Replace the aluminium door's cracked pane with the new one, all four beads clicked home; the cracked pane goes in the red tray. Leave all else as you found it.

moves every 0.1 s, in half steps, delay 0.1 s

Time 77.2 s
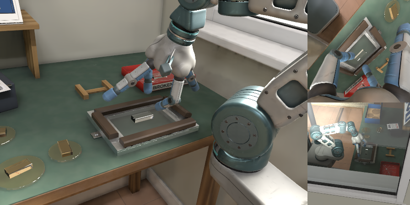C528 R509573397476595518449472581037t500472658i624500638m500528657r376500639e583511343

R513540476481500477500
R507530489485500480500
R502516498
R500504500497498496500
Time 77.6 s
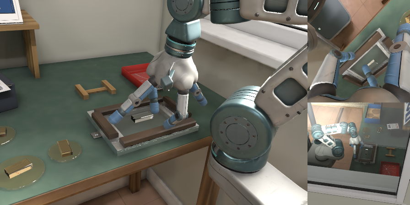C528 R513581390490599507447489584037t500472658i624500638m500528657r376500639e579508346

hold
hold
R500514500493500491500
R498528502488500484500
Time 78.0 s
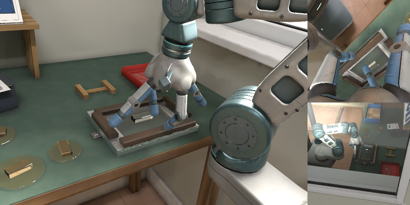C528 R513582390492600506446491584037t500472658i624500638m500528657r376500639e576506348

R496534503490500487500
R500526500497500494500
R502520500
R500516500
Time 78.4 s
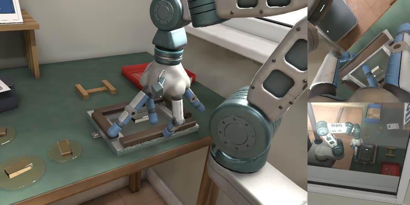C528 R513588390500600500446500584037t500472658i624500638m500528657r376500639e570503351

hold
hold
R500500500
hold
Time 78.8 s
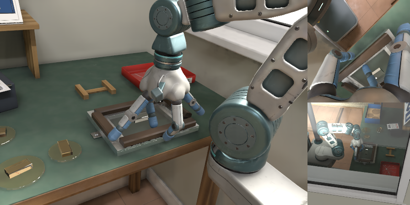C528 R513590390500600500446500584037t500472658i624500638m500528657r376500639e570503352

hold
Rt500512500m500488500
Rt500504498m500495498
Rt500504500m500496500
Rt500505500m500495500
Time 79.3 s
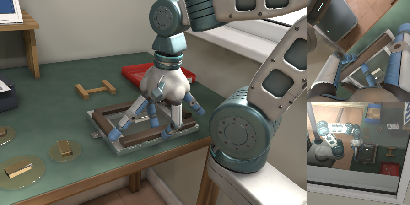C528 R513590390500600500446500584024t500478657i624500638m500522657r376500639e570503352

Rt500504501m500497501
Rt500505500m500496500
Rt500504497m500493496
Rt500509494i496500503m500484491r504500503
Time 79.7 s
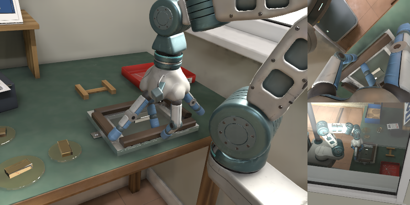C528 R513589390500600500446500584020t500481658i624500638m500521658r376500639e570503352

Rt500513492i493500506m500478487r507500506
Rm500480489
Ri493500505r507500505
Ri493500505r507500505
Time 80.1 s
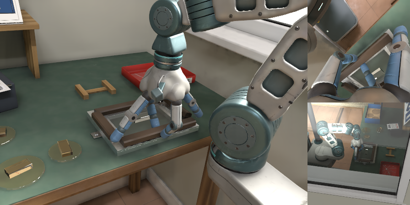C528 R513590390500600500446500584018t500482656i617500644m500519657r383500644e570503352

Ri493500505r507500505
Ri493500505r507500505
Ri493500505m500480489r507500505
Ri493500504r507500504
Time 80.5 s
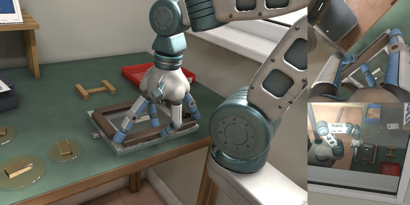C528 R513590390500600500446500584018t500482657i611500649m500519657r389500649e570503352

R497496505
R495492511i493500504r507500504
R492494515
R490498518
R492500513
